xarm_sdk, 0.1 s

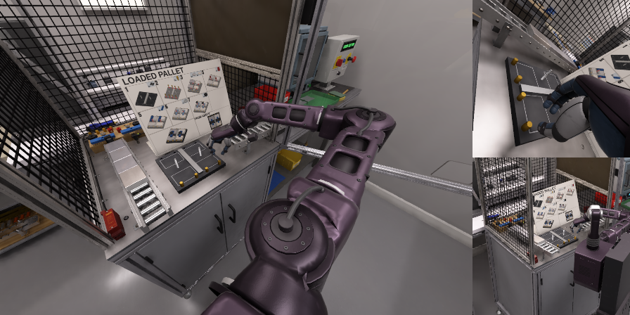R 362 -418 74, 17 9 -98, 85 49 19, 20, tips 12 23 104, 20 56 105, 5 56 105, -8 34 55, -18 33 50. Base. Head -60 43. Camera 90 -75 450, 36 -63 -68, -87 -50 0
arm.set_servo_cartesian([362.1, -417.8, 73.8, 168.8, 0.4, 119.6])
arm.set_gripper_position(210)
arm.move_thumb(12.2, 23.5, 104.3)
arm.move_index(20.4, 56.0, 104.9)
arm.move_middle(5.5, 56.0, 105.0)
arm.move_ring(-8.3, 34.0, 55.5)
arm.move_little(-17.9, 32.6, 49.9)
base.move(0.0, 0.0, 0.0)
head.move(-60.2, 43.0)

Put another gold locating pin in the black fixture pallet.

arm.set_servo_cartesian([385.6, -422.2, 102.2, 170.3, 0.2, 113.3])
arm.set_gripper_position(213)
arm.move_thumb(12.2, 23.3, 104.3)
arm.move_index(20.4, 56.0, 105.0)
arm.move_ring(-8.4, 34.1, 55.6)
arm.move_little(-17.7, 32.6, 49.7)
base.move(0.2, 0.1, 0.0)
